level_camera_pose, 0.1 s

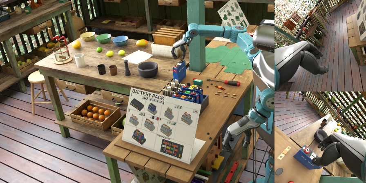R 165 977 2033, 0 100 -1, -87 0 50, 42, tips 16 18 125, 21 75 125, 4 75 125. L 269 841 935, 0 100 0, 99 0 12, 43, tips 15 -18 125, 21 -76 126, 5 -76 126. Base. Camera 2036, -6 51 86, 99 12 0
R541744758500600499413500550042t500500500i500500500m500500500 L567710484500600500599500512043t500500500i500500500m500500500 B500500500

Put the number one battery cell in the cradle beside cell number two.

R541748761500600500415500553042
